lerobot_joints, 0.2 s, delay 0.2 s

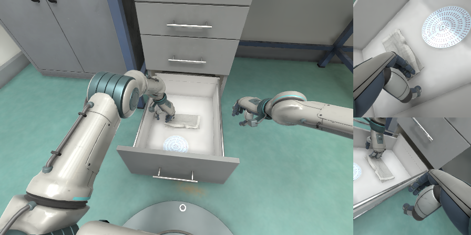R joints 132 51 35 114 -92 -28 44, 561 -151 276, 8 5 -100, 87 49 9, 33, tips 15 24 121, 21 71 123, 4 72 123, -12 72 120, -28 73 108. L joints 104 -3 -4 57 38 -51 -83, 624 186 104, -2 40 -92, -18 90 40, 32, tips 15 -24 122, 21 -71 123, 4 -72 123, -13 -72 120, -28 -74 108. Torso joints 136. Camera 124 14 785, 61 12 -79, 19 -98 0
{"right_j1.pos": 132.5, "right_j2.pos": 51.4, "right_j3.pos": 34.7, "right_j4.pos": 113.7, "right_j5.pos": -92.1, "right_j6.pos": -28.3, "right_j7.pos": 43.5, "right_grip.pos": 35, "right_thumb_x.pos": 15.1, "right_thumb_y.pos": 23.8, "right_thumb_z.pos": 121.5, "right_index_x.pos": 20.9, "right_index_y.pos": 71.3, "right_index_z.pos": 122.9, "right_middle_x.pos": 4.1, "right_middle_y.pos": 71.6, "right_middle_z.pos": 123.0, "right_ring_x.pos": -12.4, "right_ring_y.pos": 71.7, "right_ring_z.pos": 119.7, "right_little_x.pos": -27.6, "right_little_y.pos": 73.4, "right_little_z.pos": 107.8, "left_j1.pos": 104.1, "left_j2.pos": -2.6, "left_j3.pos": -3.7, "left_j4.pos": 57.2, "left_j5.pos": 38.2, "left_j6.pos": -50.9, "left_j7.pos": -82.9, "left_grip.pos": 35, "left_thumb_x.pos": 15.1, "left_thumb_y.pos": -24.0, "left_thumb_z.pos": 121.6, "left_index_x.pos": 21.1, "left_index_y.pos": -71.2, "left_index_z.pos": 122.8, "left_middle_x.pos": 3.7, "left_middle_y.pos": -71.7, "left_middle_z.pos": 123.1, "left_ring_x.pos": -12.7, "left_ring_y.pos": -71.8, "left_ring_z.pos": 119.7, "left_little_x.pos": -27.9, "left_little_y.pos": -73.6, "left_little_z.pos": 107.8, "t1.pos": 135.7}

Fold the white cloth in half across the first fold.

{"right_j1.pos": 132.5, "right_j2.pos": 51.4, "right_j3.pos": 34.7, "right_j4.pos": 113.7, "right_j5.pos": -92.1, "right_j6.pos": -28.3, "right_j7.pos": 43.6, "right_grip.pos": 35, "right_thumb_x.pos": 15.2, "right_thumb_y.pos": 22.8, "right_thumb_z.pos": 122.3, "right_index_x.pos": 20.9, "right_index_y.pos": 71.3, "right_index_z.pos": 122.8, "right_middle_x.pos": 4.1, "right_middle_y.pos": 71.6, "right_middle_z.pos": 123.0, "right_ring_x.pos": -12.4, "right_ring_y.pos": 71.7, "right_ring_z.pos": 119.7, "right_little_x.pos": -27.5, "right_little_y.pos": 73.6, "right_little_z.pos": 108.1, "left_j1.pos": 105.9, "left_j2.pos": -2.7, "left_j3.pos": -3.5, "left_j4.pos": 59.1, "left_j5.pos": 38.1, "left_j6.pos": -50.8, "left_j7.pos": -82.8, "left_grip.pos": 35, "left_thumb_x.pos": 15.2, "left_thumb_y.pos": -23.8, "left_thumb_z.pos": 121.7, "left_index_x.pos": 20.9, "left_index_y.pos": -71.1, "left_index_z.pos": 123.4, "left_middle_x.pos": 3.7, "left_middle_y.pos": -71.8, "left_middle_z.pos": 123.1, "left_ring_x.pos": -12.7, "left_ring_y.pos": -71.8, "left_ring_z.pos": 119.7, "left_little_x.pos": -28.0, "left_little_y.pos": -73.8, "left_little_z.pos": 108.2, "t1.pos": 135.7}
